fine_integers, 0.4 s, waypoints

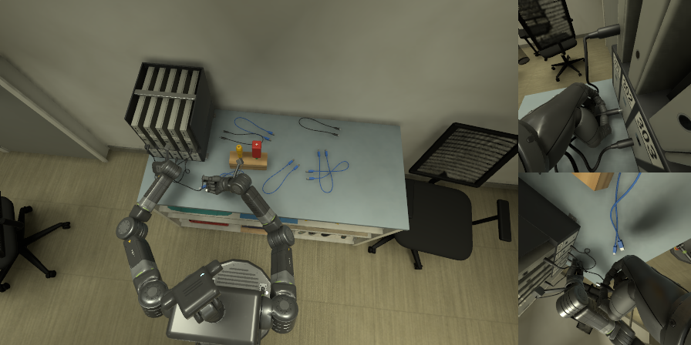R 551 176 161, 7 100 1, 9 0 -100, 0, tips 18 35 106, 19 55 108, 7 45 62, -10 43 56, -22 42 51. L 666 413 9, 49 -3 -87, 13 -99 10, 0, tips 16 -37 105, 20 -51 108, 6 -45 63, -10 -42 56, -22 -42 51. Base. Camera 159 -123 1354, 35 3 -93, 10 -99 1
55114,17637,16053,-15665,-122,-1238,14,1758,3477,10632,1868,5494,10799,661,4488,6197,-1001,4323,5601,-2197,4202,5117,66569,41282,936,29669,2417,7654,0,1639,-3678,10520,1993,-5142,10763,646,-4460,6309,-1008,-4218,5603,-2186,-4189,5061,0,0,0

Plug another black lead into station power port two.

55148,17615,16039,-15663,-120,-1234,0,1865,4042,10387,1974,4886,10474,656,4424,6258,-1013,4348,5590,-2159,4201,5114,66928,40953,1378,29645,2364,7708,30,1844,-4732,9950,2119,-4042,10031,649,-4464,6303,-1059,-4167,5668,-2148,-4190,5053,10,-13,-2
